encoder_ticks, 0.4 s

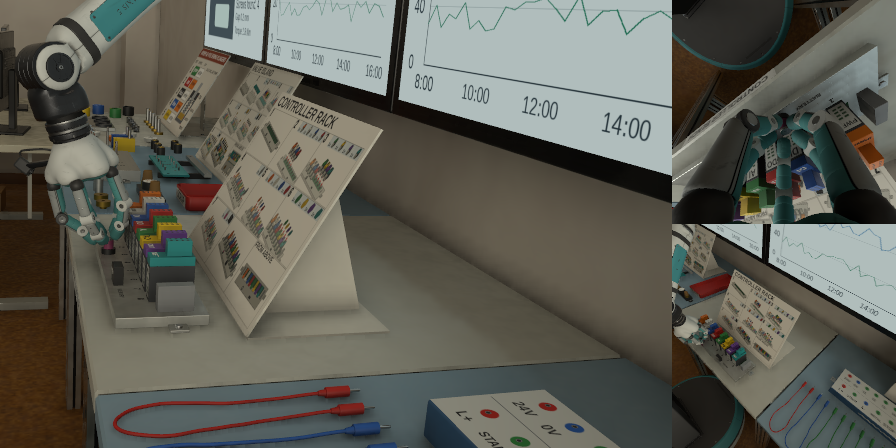R joints -33 100 131 10 -68 26, 187 35 828, 32 2 -95, 95 3 32, 19, tips 0 -17 147, 17 -5 147, 11 15 147, -10 14 147, -17 -5 146. Torso joints 983. Base. Camera 124 -1185 1160, 32 92 -24, 95 -31 9
1676,3182,3538,2161,1278,2338,19,0,-17,147,17,-5,147,11,15,147,-10,14,147,-17,-5,146,983,0,0,2048

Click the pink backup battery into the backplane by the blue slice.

1647,3163,3573,2169,1266,2366,25,0,-20,147,20,-7,147,12,16,147,-12,17,147,-19,-6,146,983,0,0,2048
